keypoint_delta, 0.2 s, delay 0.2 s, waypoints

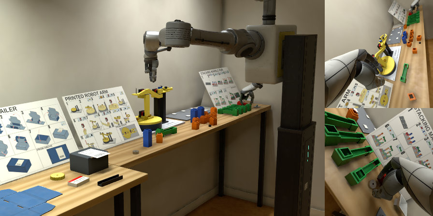R 595 565 2980, 8 97 23, -95 0 31, 23, tips 14 23 134, 16 78 135, 7 47 80, -11 44 71. L -47 282 2169, 0 100 0, 12 0 -99, 20, tips 16 -32 134, 25 -68 135, 7 -69 135, -11 -44 71. Base. Camera 604, 0 20 98, 100 0 0

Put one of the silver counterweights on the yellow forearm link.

R498502500504500499496500501t500500500i500501501m500499499r500500500 L500500500501500495500500504t500501500r500500499 B500501500
